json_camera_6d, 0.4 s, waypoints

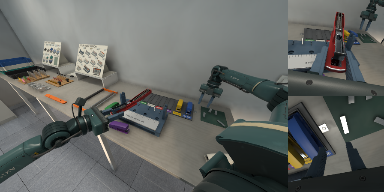R 387 50 622, -16 90 41, 77 38 -51, 40. L -114 70 429, 71 -21 68, 70 39 -60, 34. Base. Camera 1340, 0 -83 -55
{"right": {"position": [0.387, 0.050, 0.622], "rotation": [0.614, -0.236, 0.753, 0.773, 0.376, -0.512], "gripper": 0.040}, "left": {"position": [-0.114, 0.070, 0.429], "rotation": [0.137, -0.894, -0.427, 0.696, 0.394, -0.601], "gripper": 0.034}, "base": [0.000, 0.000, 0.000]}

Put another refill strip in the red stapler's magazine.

{"right": {"position": [0.479, 0.085, 0.652], "rotation": [0.611, -0.395, 0.686, 0.790, 0.354, -0.500], "gripper": 0.040}, "left": {"position": [-0.114, 0.070, 0.428], "rotation": [0.134, -0.893, -0.430, 0.696, 0.394, -0.601], "gripper": 0.020}, "base": [0.000, 0.000, 0.000]}
